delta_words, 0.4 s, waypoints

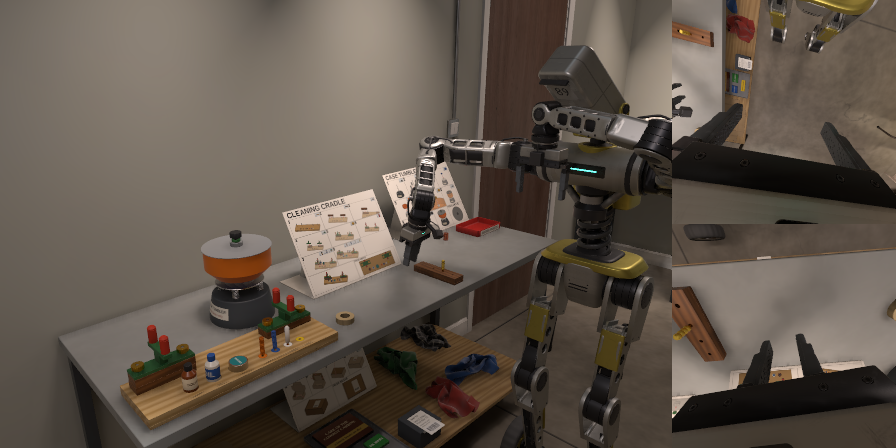R 219 647 1592, -16 98 13, -63 0 -77, 33. L 541 381 1401, 0 100 0, 66 0 -75, 110. Base. Camera 773, -1 31 95, 100 3 0

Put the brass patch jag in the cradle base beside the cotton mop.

R right 0 tipaway 0 L left 1 near 1 tipaway 0 B396500499
